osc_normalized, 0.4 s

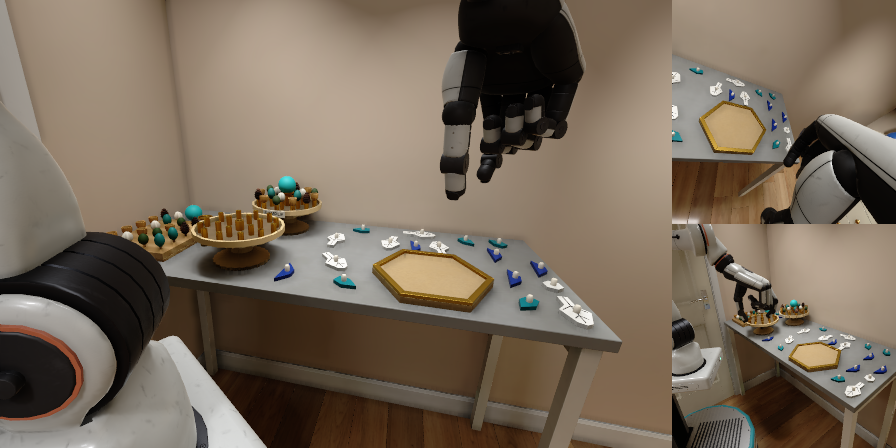R 442 -156 299, 0 0 -100, 100 0 0, 42, tips 22 20 175, 22 106 168, 9 62 106, -15 57 94, -30 56 85. Base. Camera 52 -300 361, 68 66 -32, 70 -71 3

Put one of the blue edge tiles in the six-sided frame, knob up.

[0.000, 0.000, 0.000, 0.000, 0.000, 0.000, 0.65, 0.006, 0.063, -0.093, 0.012, -0.074, -0.026, 0.000, 0.000, 0.000, 0.000, 0.000, 0.000, 0.000, 0.000, 0.000, 0.000, 0.000, 0.000]
